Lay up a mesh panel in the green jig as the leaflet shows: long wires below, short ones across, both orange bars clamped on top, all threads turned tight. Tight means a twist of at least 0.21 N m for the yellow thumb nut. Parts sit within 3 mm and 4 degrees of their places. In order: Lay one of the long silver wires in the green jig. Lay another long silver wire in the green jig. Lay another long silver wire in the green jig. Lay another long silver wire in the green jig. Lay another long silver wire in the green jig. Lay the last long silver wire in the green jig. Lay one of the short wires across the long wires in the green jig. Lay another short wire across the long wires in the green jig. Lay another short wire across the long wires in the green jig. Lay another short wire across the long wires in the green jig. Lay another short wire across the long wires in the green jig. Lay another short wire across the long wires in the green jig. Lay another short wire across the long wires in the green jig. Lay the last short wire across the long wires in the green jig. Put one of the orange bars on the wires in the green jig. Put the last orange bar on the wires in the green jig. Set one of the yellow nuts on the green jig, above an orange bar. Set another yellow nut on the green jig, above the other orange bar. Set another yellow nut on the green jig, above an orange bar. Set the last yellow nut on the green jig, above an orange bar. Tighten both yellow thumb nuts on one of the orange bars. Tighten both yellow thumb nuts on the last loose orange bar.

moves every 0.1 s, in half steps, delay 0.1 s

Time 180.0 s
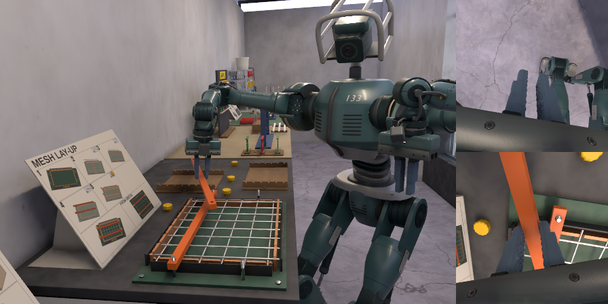C513 R478586533491600502598509518021e490523604 L596571441500600500440500580013e670530436

R560500403497512495500e500494405
R560500403497512495500e506492405
R560502403497514497500e512496404
R560502403497516497500e518502406
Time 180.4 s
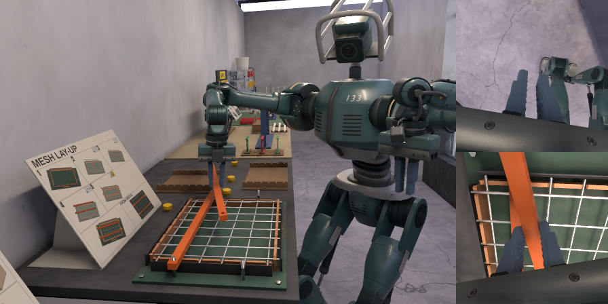C513 R491587512494600501600506508021e491522583 L596571441500600500440500580013e670530436

R559504405499516496500e524506405
R560504403499516496500e531510403
R557506405497518495500e538508408
R554506410497518495500
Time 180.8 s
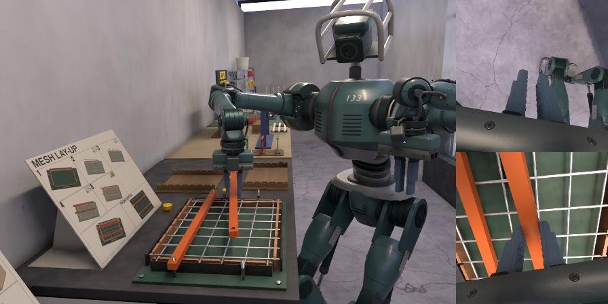C513 R504588491498600501600502495020e498524562 L596571441500600500440500580013e670530436

R542504428499514498500
R531502448498510500500
R514500475
hold
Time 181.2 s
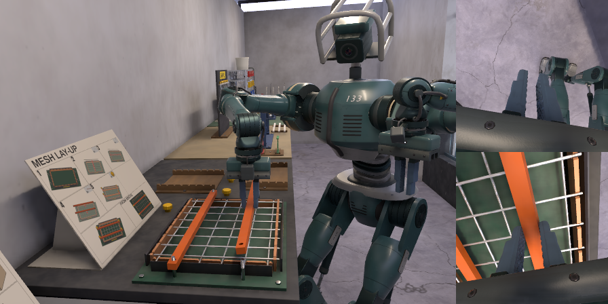C513 R513589477500600500599500485020e505526551 L596571441500600500440500580013e670531436

hold
hold
hold
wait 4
R500508502500500498500
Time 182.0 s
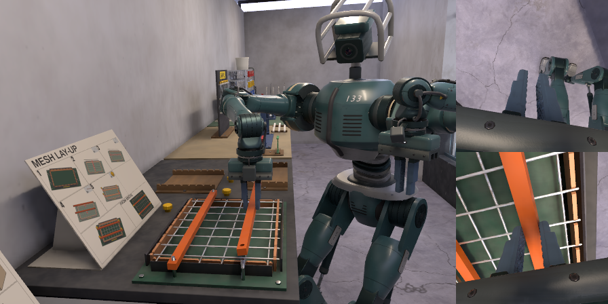C513 R513589477500600500599500485020e505526551 L596571441500600500440500580013e670531436

R500518502
R500520502
R502514500
R502510500
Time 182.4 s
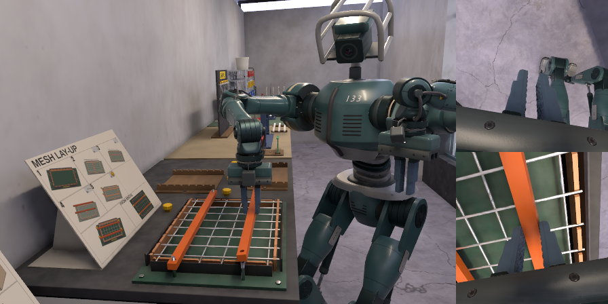C513 R513593477501600500599500485020e504528551 L596571441500600500440500580013e670531436

R500508500
R500506502502500500500
hold
R500498500
